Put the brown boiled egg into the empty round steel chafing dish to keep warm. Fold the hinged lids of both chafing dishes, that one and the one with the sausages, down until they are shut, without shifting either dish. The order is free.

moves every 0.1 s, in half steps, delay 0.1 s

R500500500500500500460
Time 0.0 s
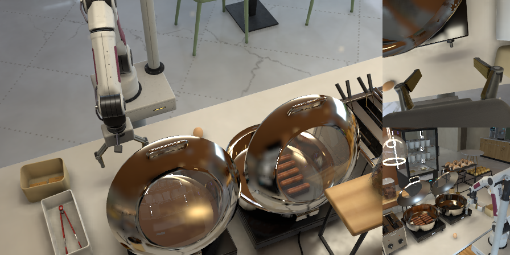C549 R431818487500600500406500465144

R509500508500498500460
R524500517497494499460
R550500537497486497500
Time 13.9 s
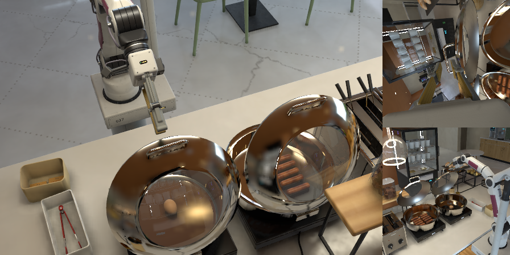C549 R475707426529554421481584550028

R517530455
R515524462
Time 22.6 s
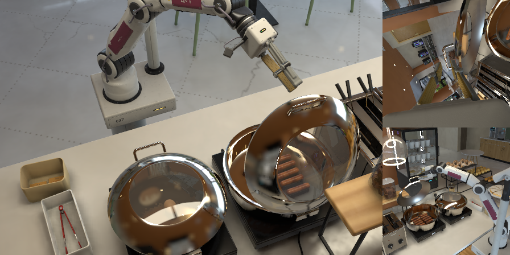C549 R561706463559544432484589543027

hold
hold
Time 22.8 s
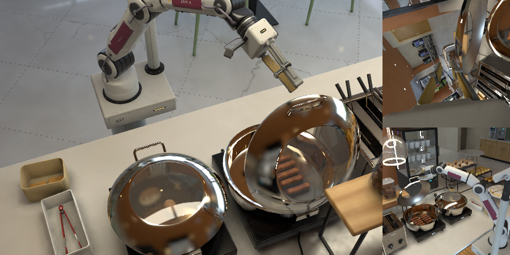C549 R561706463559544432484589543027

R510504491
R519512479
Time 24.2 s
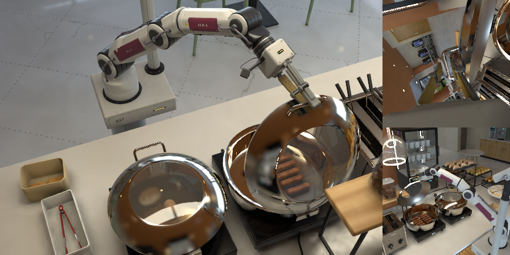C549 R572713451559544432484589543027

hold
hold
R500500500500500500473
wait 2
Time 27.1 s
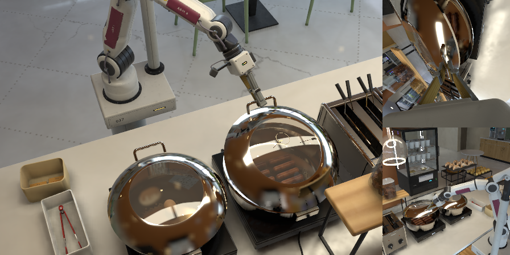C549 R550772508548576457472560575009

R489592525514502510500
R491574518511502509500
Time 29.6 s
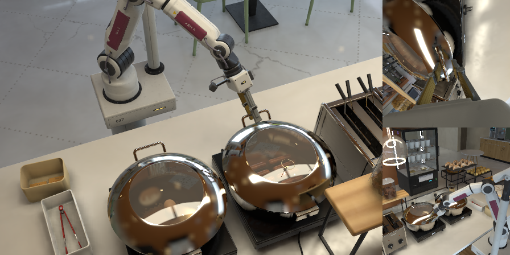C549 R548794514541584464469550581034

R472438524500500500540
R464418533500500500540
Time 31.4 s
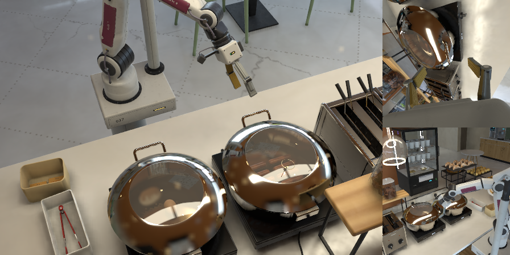C549 R538769522542583464469550581120

done
